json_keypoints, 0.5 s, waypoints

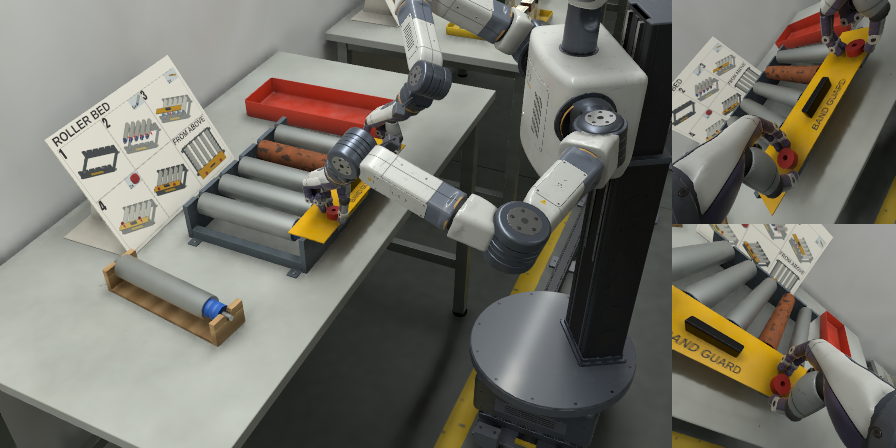R 470 10 109, 0 1 -100, 81 -58 0, 37, tips 16 21 124, 24 72 125, 6 73 126, -10 40 65, -21 39 59. L 595 215 107, 0 1 -100, -50 86 1, 37, tips 15 -21 124, 23 -72 125, 6 -72 125, -10 -40 65, -22 -38 59. Base. Camera 629 1476 1032, -2 -80 -60, -100 7 -5
{"right": {"points": [469.7, 9.3, 228.7, 447.1, 26.7, 108.7, 493.1, -6.3, 108.6], "thumb": [15.6, 20.9, 124.3], "index": [23.7, 72.3, 125.1], "middle": [6.1, 72.8, 125.8], "ring": [-9.6, 39.9, 64.8], "little": [-20.9, 39.0, 58.8]}, "left": {"points": [595.7, 214.3, 227.3, 580.9, 239.4, 107.5, 609.4, 190.5, 107.1], "thumb": [15.1, -20.7, 123.9], "index": [23.4, -72.0, 125.2], "middle": [6.1, -72.5, 124.8], "ring": [-10.2, -40.1, 64.8], "little": [-21.6, -38.4, 59.2]}, "base": [0.0, 0.0, 0.000]}

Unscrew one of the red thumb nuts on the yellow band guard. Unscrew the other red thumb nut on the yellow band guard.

{"right": {"points": [468.3, 9.9, 227.8, 471.0, 33.0, 107.8, 467.0, -13.4, 107.8], "thumb": [14.6, 24.9, 124.3], "index": [23.7, 68.3, 125.1], "middle": [6.1, 65.6, 125.6], "ring": [-10.4, 39.9, 65.8], "little": [-20.6, 39.0, 58.9]}, "left": {"points": [595.4, 214.3, 227.0, 607.3, 234.9, 107.0, 583.8, 192.9, 107.1], "thumb": [15.1, -24.7, 123.9], "index": [23.4, -68.0, 125.2], "middle": [6.1, -68.5, 124.8], "ring": [-10.0, -40.1, 65.8], "little": [-21.3, -38.4, 59.3]}, "base": [-0.2, -0.1, 0.000]}
